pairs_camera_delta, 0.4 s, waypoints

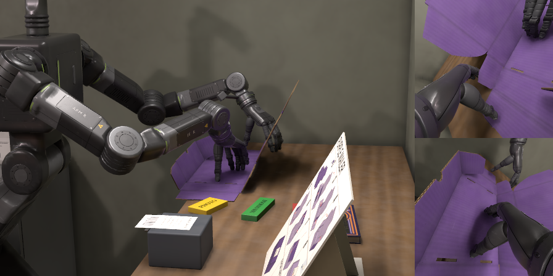R 56 100 1935, 4 97 24, 44 -23 87, 96, tips 15 -13 123, 21 106 124, 4 106 125, -13 107 121, -28 104 102. L 171 26 2163, 2 97 22, -73 -14 67, 96, tips 15 12 123, 21 -106 124, 4 -106 125, -13 -107 122, -28 -104 102. Base. Camera 1398, -2 -97 -22

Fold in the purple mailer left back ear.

R: position x=-1 y=+8 z=+1 rotation rx=-1.3 ry=-0.2 rz=+1.0 grip=-1 thumb thumb_x=+0 thumb_y=+0 thumb_z=+0 index index_x=+0 index_y=+0 index_z=+0 middle middle_x=-1 middle_y=+3 middle_z=+0 ring ring_x=+0 ring_y=+1 ring_z=+0 little little_x=+0 little_y=+1 little_z=-1 | L: position x=-55 y=+4 z=-13 rotation rx=-0.2 ry=-5.1 rz=-1.4 thumb thumb_x=+1 thumb_y=+0 thumb_z=+0 index index_x=+0 index_y=+0 index_z=+0 middle middle_x=+0 middle_y=+0 middle_z=+0 ring ring_x=+0 ring_y=+0 ring_z=+0 little little_x=+0 little_y=+0 little_z=+0 | base forward=+0 left=+0 turn_left=+0.0
